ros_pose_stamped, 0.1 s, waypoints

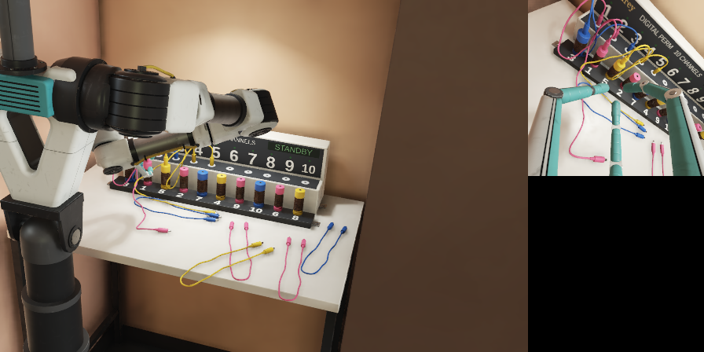R 505 5 168, 80 -1 -60, 7 -99 12, 27, tips 0 -20 199, 17 10 200, -17 10 199. Base. Camera -886 -646 864, 88 19 -43, 25 -97 8
pose: {position: {x: 0.5051, y: 0.0046, z: 0.1677}, orientation: {x: 0.893, y: 0.060, z: 0.445, w: 0.037}}
gripper: {position: 0.0266}
thumb: {thumb_x: 0.0000, thumb_y: -0.0198, thumb_z: 0.1991}
index: {index_x: 0.0167, index_y: 0.0104, index_z: 0.1997}
middle: {middle_x: -0.0170, middle_y: 0.0097, middle_z: 0.1991}
base: {forward: 0.0000, left: 0.0000, turn_left: 0.000}

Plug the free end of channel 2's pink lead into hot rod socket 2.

pose: {position: {x: 0.5017, y: 0.0048, z: 0.1675}, orientation: {x: 0.897, y: 0.059, z: 0.437, w: 0.037}}
gripper: {position: 0.0263}
thumb: {thumb_x: 0.0000, thumb_y: -0.0193, thumb_z: 0.1989}
index: {index_x: 0.0167, index_y: 0.0102, index_z: 0.1997}
middle: {middle_x: -0.0171, middle_y: 0.0097, middle_z: 0.1990}
base: {forward: 0.0000, left: -0.0001, turn_left: 0.000}
